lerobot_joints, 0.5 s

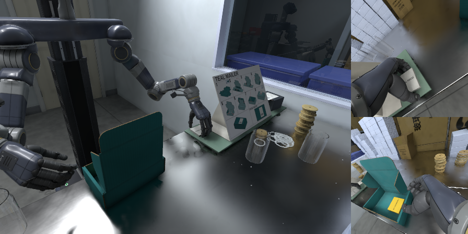R joints 39 41 -18 84 68 -90 14, 552 -218 911, -6 79 -61, 100 7 -1, 42, tips 15 18 124, 21 75 125, 4 75 125, -13 76 121, -28 78 109. L joints 62 40 -54 93 38 -78 -5, 532 337 783, 0 0 -100, -99 11 0, 80, tips 15 1 124, 22 -95 125, 4 -94 125, -12 -94 122, -27 -93 108. Torso joints 465. Base. Camera 1018 -271 1275, -63 60 -49, 67 74 5
{"right_j1.pos": 39.1, "right_j2.pos": 41.5, "right_j3.pos": -18.2, "right_j4.pos": 84.0, "right_j5.pos": 67.9, "right_j6.pos": -89.9, "right_j7.pos": 14.4, "right_grip.pos": 44, "right_thumb_x.pos": 15.2, "right_thumb_y.pos": 18.1, "right_thumb_z.pos": 124.4, "right_index_x.pos": 20.8, "right_index_y.pos": 75.5, "right_index_z.pos": 125.2, "right_middle_x.pos": 4.5, "right_middle_y.pos": 75.2, "right_middle_z.pos": 124.9, "right_ring_x.pos": -12.9, "right_ring_y.pos": 75.7, "right_ring_z.pos": 121.1, "right_little_x.pos": -27.9, "right_little_y.pos": 78.0, "right_little_z.pos": 109.3, "left_j1.pos": 61.6, "left_j2.pos": 40.5, "left_j3.pos": -54.0, "left_j4.pos": 93.1, "left_j5.pos": 38.1, "left_j6.pos": -78.0, "left_j7.pos": -4.6, "left_grip.pos": 83, "left_thumb_x.pos": 15.0, "left_thumb_y.pos": 0.8, "left_thumb_z.pos": 124.2, "left_index_x.pos": 21.5, "left_index_y.pos": -94.6, "left_index_z.pos": 124.9, "left_middle_x.pos": 4.3, "left_middle_y.pos": -94.0, "left_middle_z.pos": 125.3, "left_ring_x.pos": -12.4, "left_ring_y.pos": -94.3, "left_ring_z.pos": 121.6, "left_little_x.pos": -27.0, "left_little_y.pos": -93.4, "left_little_z.pos": 107.6, "t1.pos": 465.1, "forward.pos": 0.0, "left.pos": 0.0, "turn_left.pos": 0.0}

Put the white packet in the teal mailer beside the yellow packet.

{"right_j1.pos": 39.1, "right_j2.pos": 41.5, "right_j3.pos": -18.2, "right_j4.pos": 84.0, "right_j5.pos": 67.9, "right_j6.pos": -89.9, "right_j7.pos": 14.4, "right_grip.pos": 44, "right_thumb_x.pos": 15.0, "right_thumb_y.pos": 17.5, "right_thumb_z.pos": 124.3, "right_index_x.pos": 20.9, "right_index_y.pos": 76.0, "right_index_z.pos": 125.2, "right_middle_x.pos": 4.5, "right_middle_y.pos": 75.1, "right_middle_z.pos": 125.1, "right_ring_x.pos": -12.5, "right_ring_y.pos": 75.2, "right_ring_z.pos": 121.1, "right_little_x.pos": -27.6, "right_little_y.pos": 78.5, "right_little_z.pos": 109.3, "left_j1.pos": 61.6, "left_j2.pos": 40.5, "left_j3.pos": -54.0, "left_j4.pos": 93.0, "left_j5.pos": 38.2, "left_j6.pos": -78.0, "left_j7.pos": -4.6, "left_grip.pos": 52, "left_thumb_x.pos": 15.2, "left_thumb_y.pos": -8.9, "left_thumb_z.pos": 124.3, "left_index_x.pos": 20.6, "left_index_y.pos": -83.0, "left_index_z.pos": 125.0, "left_middle_x.pos": 4.3, "left_middle_y.pos": -86.7, "left_middle_z.pos": 125.3, "left_ring_x.pos": -12.4, "left_ring_y.pos": -85.4, "left_ring_z.pos": 120.7, "left_little_x.pos": -27.9, "left_little_y.pos": -82.4, "left_little_z.pos": 109.5, "t1.pos": 465.0, "forward.pos": 0.0, "left.pos": 0.0, "turn_left.pos": 0.0}
